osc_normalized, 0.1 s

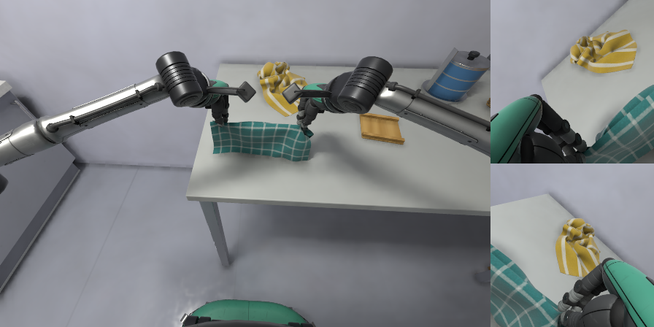R 549 -120 126, 12 4 -99, 98 14 13, 0, tips 15 41 125, 24 51 126, 6 49 126, -10 43 56, -22 42 51. L 554 88 125, 13 -3 -99, -98 14 -13, 0, tips 15 -34 125, 23 -47 125, 5 -47 126, -10 -43 56, -22 -42 51. Base. Head 3 46. Camera 125 4 490, 61 4 -79, 5 -100 -1

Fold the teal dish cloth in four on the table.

[-0.053, -0.002, -0.041, 0.004, -0.047, 0.003, 1.00, 0.000, 0.000, 0.000, 0.000, 0.000, 0.000, 0.000, 0.000, 0.000, 0.000, 0.000, 0.000, 0.000, 0.000, 0.000, -0.053, 0.001, -0.046, -0.004, -0.052, -0.001, 1.00, 0.000, 0.000, 0.000, 0.000, 0.000, 0.000, 0.000, 0.000, 0.000, 0.000, 0.000, 0.000, 0.000, 0.000, 0.000, 0.000, 0.000, 0.000, 0.000, 0.000]
